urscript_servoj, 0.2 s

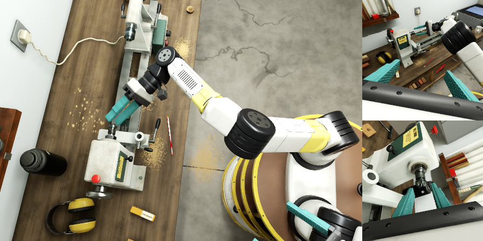R joints -26 59 -71 87 123 92 -10, 809 -113 287, 62 73 -27, 35 5 94, 42. L joints -14 -45 -11 122 13 57 128, 345 145 505, 67 -46 -58, -67 -72 -20, 110. Camera 565 103 1176, 3 -26 -97, -99 -12 0
servoj([-0.4495, 1.0239, -1.2370, 1.5141, 2.1391, 1.6101, -0.1680]) # right
rq_move(158) # right
servoj([-0.2506, -0.7906, -0.1854, 2.1316, 0.2339, 1.0009, 2.2424]) # left
rq_move(0) # left

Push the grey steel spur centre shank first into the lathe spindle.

servoj([-0.4359, 1.0344, -1.2105, 1.5515, 2.2197, 1.6365, -0.3040]) # right
